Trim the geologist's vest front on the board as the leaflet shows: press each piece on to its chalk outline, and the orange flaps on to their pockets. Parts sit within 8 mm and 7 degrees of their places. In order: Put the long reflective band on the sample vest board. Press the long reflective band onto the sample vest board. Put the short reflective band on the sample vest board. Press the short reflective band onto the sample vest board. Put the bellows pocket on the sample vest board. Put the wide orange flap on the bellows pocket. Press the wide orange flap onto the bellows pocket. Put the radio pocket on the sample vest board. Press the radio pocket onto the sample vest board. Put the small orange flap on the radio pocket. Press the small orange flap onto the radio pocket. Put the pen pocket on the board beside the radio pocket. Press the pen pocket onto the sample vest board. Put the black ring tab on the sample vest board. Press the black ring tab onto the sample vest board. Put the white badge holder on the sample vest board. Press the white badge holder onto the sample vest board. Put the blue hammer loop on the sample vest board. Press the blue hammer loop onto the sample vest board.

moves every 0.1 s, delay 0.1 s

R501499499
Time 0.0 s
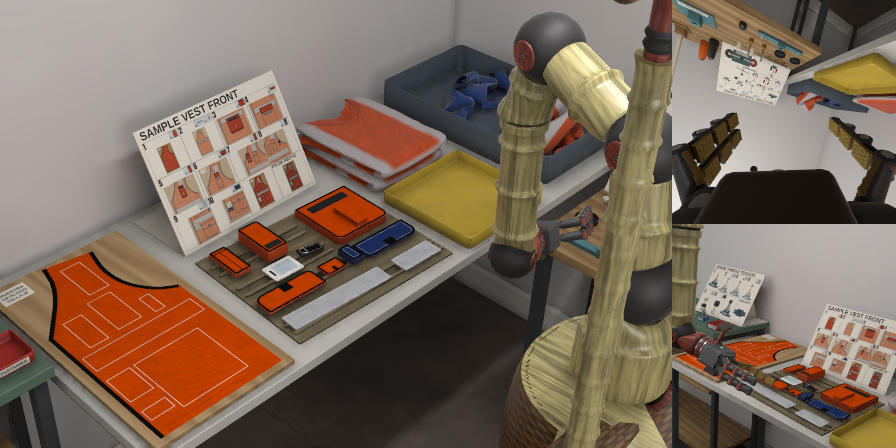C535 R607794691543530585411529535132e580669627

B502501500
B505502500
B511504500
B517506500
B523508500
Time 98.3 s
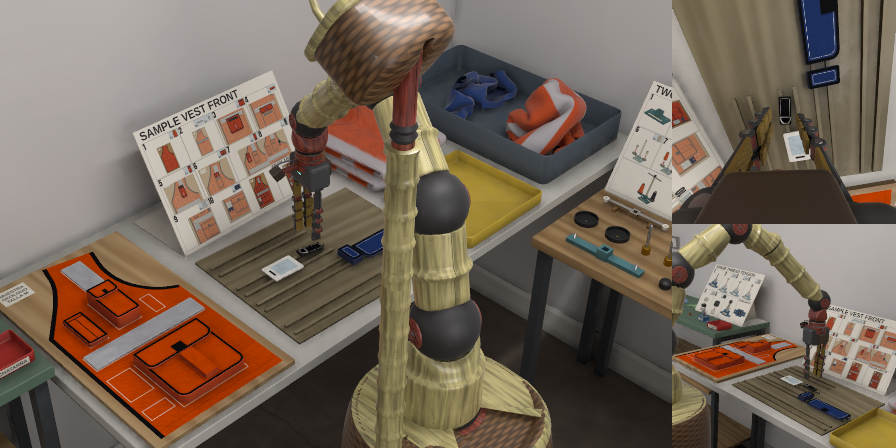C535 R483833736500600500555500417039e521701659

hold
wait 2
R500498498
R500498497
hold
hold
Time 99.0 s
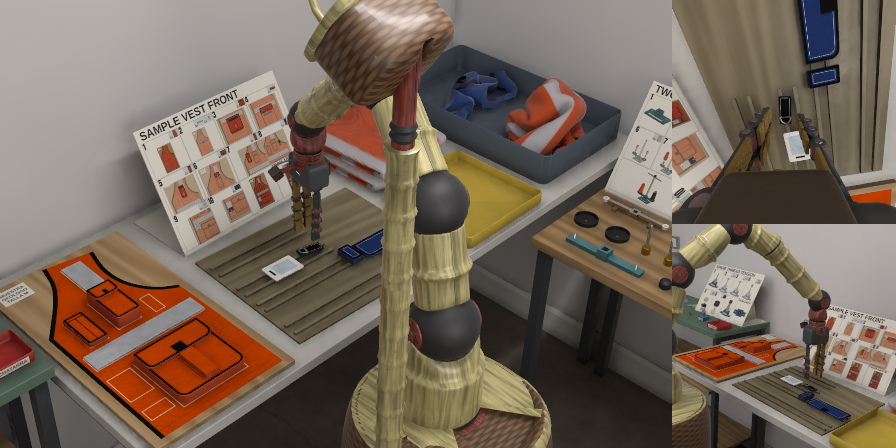C535 R483833735501600500555499417039e520702659

hold
R502510499
R503521499501500501500
R502525498
R501519499
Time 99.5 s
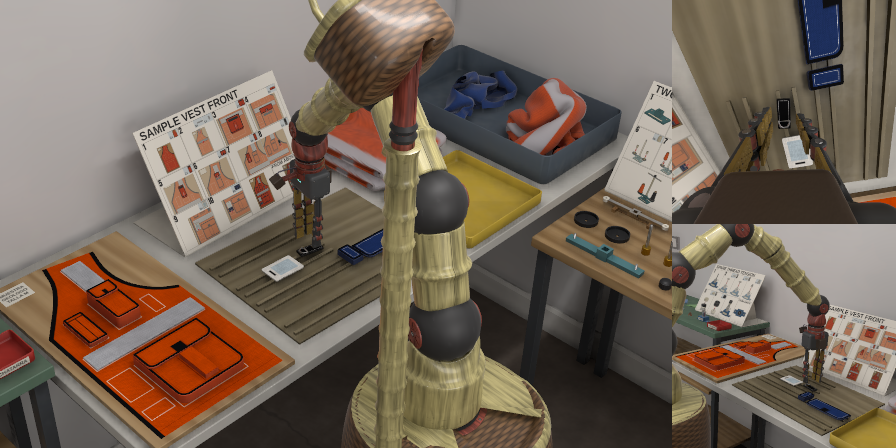C535 R483839735500600500555500417039e520703661

R500512499
R500507499
R500503499
R501501499500500500475
hold
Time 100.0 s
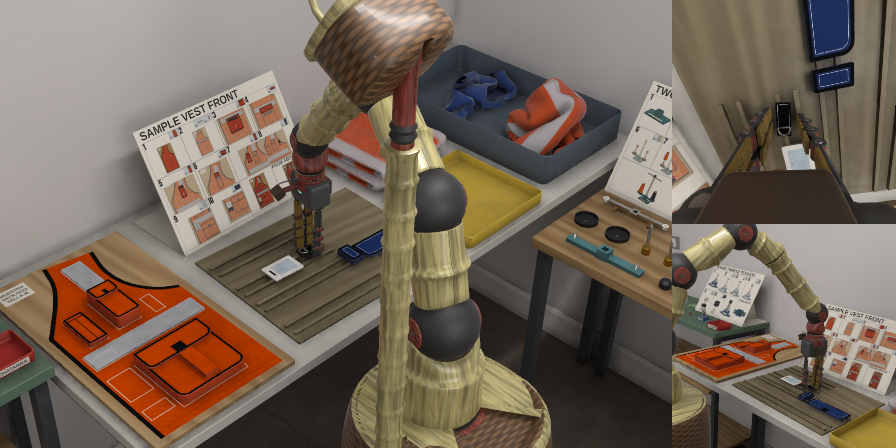C535 R483845735500600500555500417039e518706664

hold
hold
hold
hold
hold
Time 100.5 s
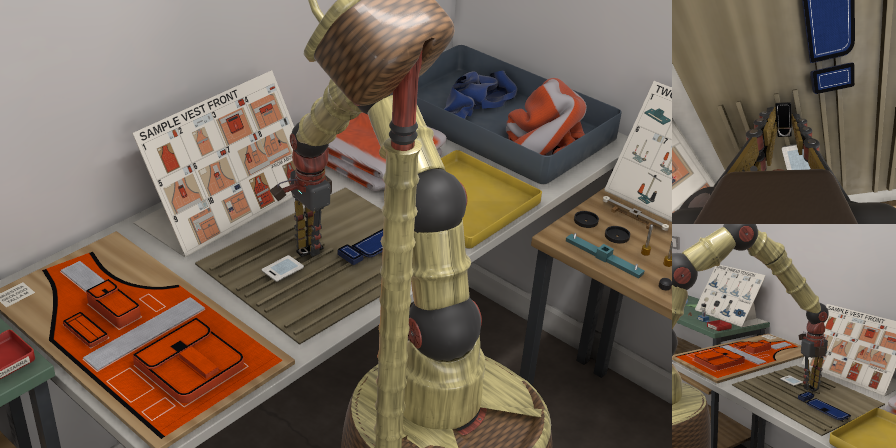C535 R483845735500600500555500417025e518706664

hold
R500497499
R499489498
R497479497501500500500
R489469493504495502500
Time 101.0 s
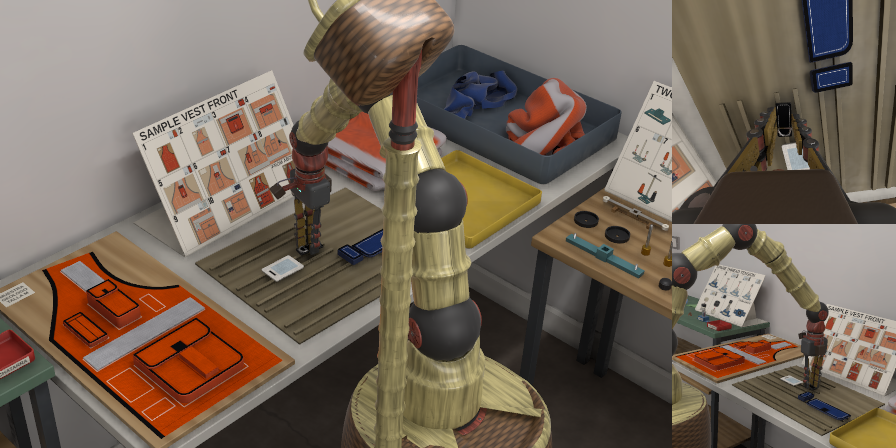C535 R483843735500600500555500417024e519705663

R480463488509489504500
R471466483515484507500
R466472481520482509500
R464479479521479509500
R462483479519477508500
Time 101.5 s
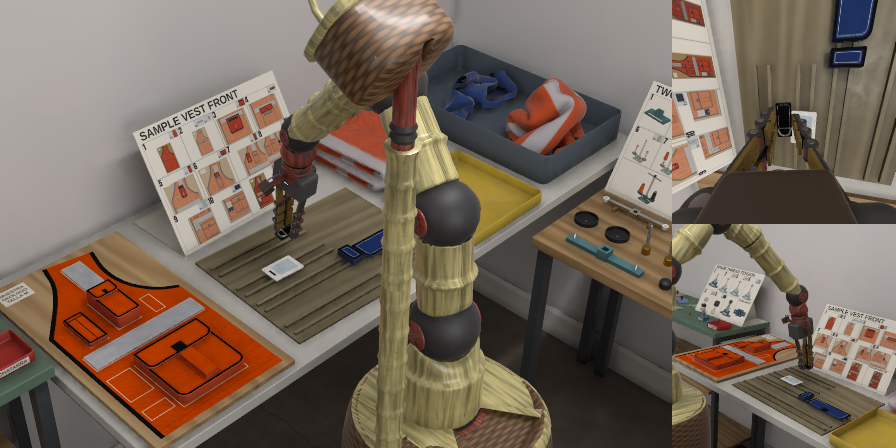C535 R470827728487596523572525435024e523695645

R459488477514474503500
R457491476510472498500
R456494475507470495500
R457496475506470494500
R457498474506470494500
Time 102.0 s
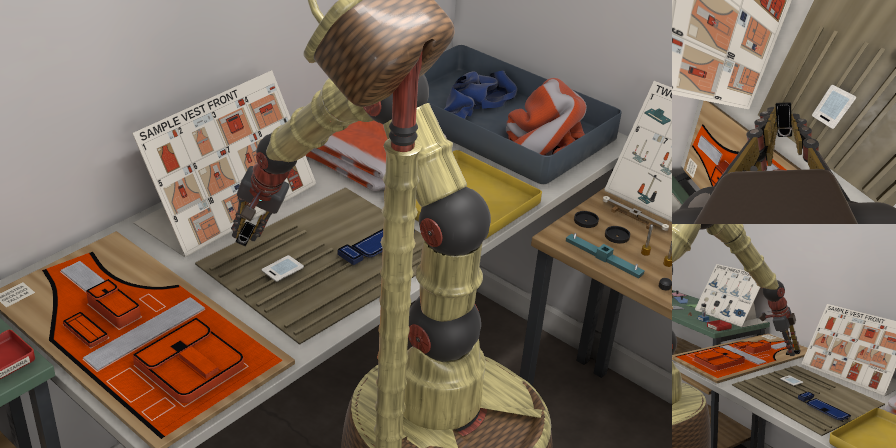C535 R448823716473591532592534483024e522692634

R457499474507470494500
R457501474507470494500
R457503475506471494500
R458505475501472491500
R459507475496474486500
